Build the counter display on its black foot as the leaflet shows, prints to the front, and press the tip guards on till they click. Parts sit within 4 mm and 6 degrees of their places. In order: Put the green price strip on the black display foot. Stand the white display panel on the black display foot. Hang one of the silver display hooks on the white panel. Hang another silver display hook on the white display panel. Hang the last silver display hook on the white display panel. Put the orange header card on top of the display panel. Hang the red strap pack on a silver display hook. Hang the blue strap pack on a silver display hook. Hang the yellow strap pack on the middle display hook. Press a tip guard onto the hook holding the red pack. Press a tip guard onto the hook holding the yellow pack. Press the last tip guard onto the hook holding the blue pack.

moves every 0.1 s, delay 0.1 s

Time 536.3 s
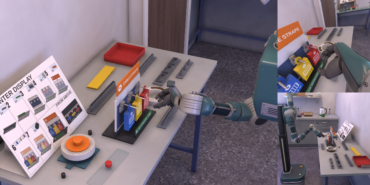C534 R520752605429565529528488595030t515524624i524569625m506569625r490540566l479539560e617756595

R520494513506485489500
R514496515506485490500
R506499517505485490500
R499502520505485489500
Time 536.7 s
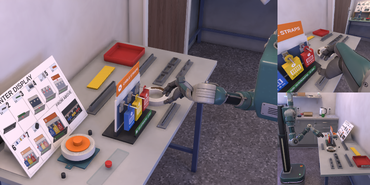C534 R528750611435574519504478597030t515524624i524569625m506569625r490540566l479539560e628752609

R494504523505485489500
R492505523505485490500e507478536
R491505523505485490500
R491505523506484489500
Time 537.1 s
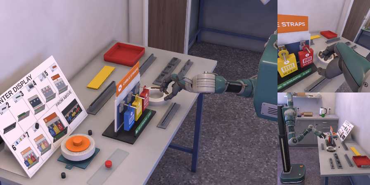C534 R526752620444582511478472594030t515524624i524569625m506569625r490540566l479539560e632745623

R491505523506484490500
R491505523505485490500
R491506523505485490500
R491505523505485490500
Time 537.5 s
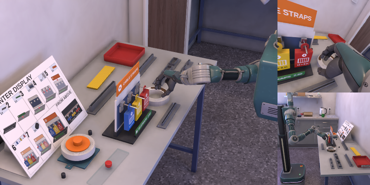C534 R523755630456589506453471583030t515524624i524569625m506569625r490540566l479539560e633735635

R491506523505484490500
R491506523506484491500
R490506524506483493500e499475519
R489506522506483495500
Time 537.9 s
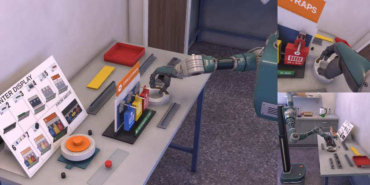C534 R519758641468595505431473567030t515524624i524569625m506569625r490540566l479539560e632725644

R487505520507483495500
R483505513507483495500
R480503507506482495500
R479503503506482495500
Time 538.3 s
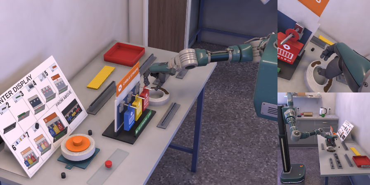C534 R513761649474596507414474545030t515524624i524569625m506569625r490540566l479539560e629718649

R478502503507482496500
R477503502507483496500
R478502502506483495500
R478502502506482495500
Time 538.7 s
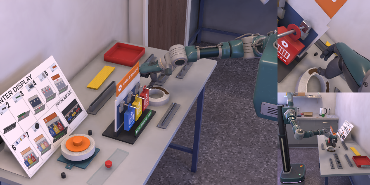C534 R503763651479597510404477518030t515524624i524569625m506569625r490540566l479539560e619714651

R478502502507482496500
R478503502507483495500
R478503501507483495500
R478504501506482495500
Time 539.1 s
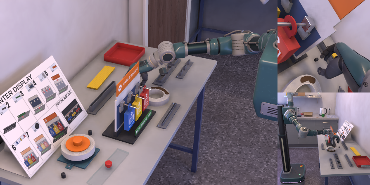C534 R494764653483598514402485491030t515524624i524569625m506569625r490540566l479539560e607710651

R480505501506483496500
R484509501505487497500
R489514500504491498500
R495515499502495499500
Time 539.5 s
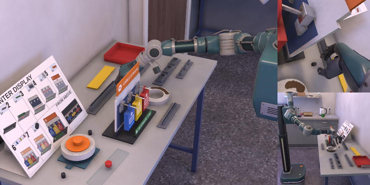C534 R485767654486597519406492467030t515524624i524569625m506569625r490540566l479539560e595709647

R499512499
R501506499
hold
R501499498
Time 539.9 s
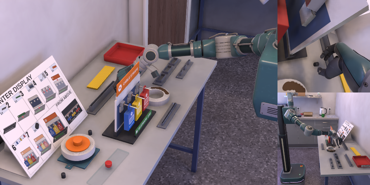C534 R483773654486597520407494463030t515524624i524569625m506569625r490540566l479539560e592711645

hold
R501500499t500502500i500497500m500498500
R501502499t500505500i500495500m500496500
R501505499i500495500
R500509499t500504500i500495500m500496500
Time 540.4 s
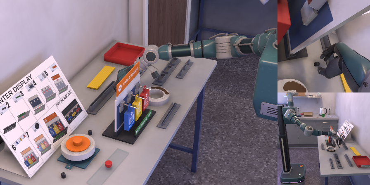C534 R484774654486597520407494463024t515527624i524565625m506566625r490540566l479539560e592711645

R500513499t500504500i500495500m500496500
R501513499t500504500i500495500m500496500e495503496
R501510498t500504500i500495500m500496500
R501504499t500504500i500495500m500496500
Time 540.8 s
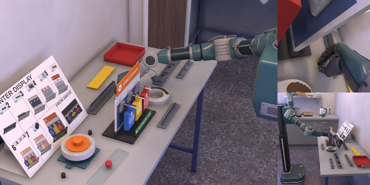C534 R483779655486597520407494463014t515532624i524559626m506561625r490540566l479539560e591713643

Rt500504500i500494500m500496500
Rt500499500i500494500m500501500
Rt500505499i499498499m500498499
Rt501511497i498497498m500496498r500500497l500501498
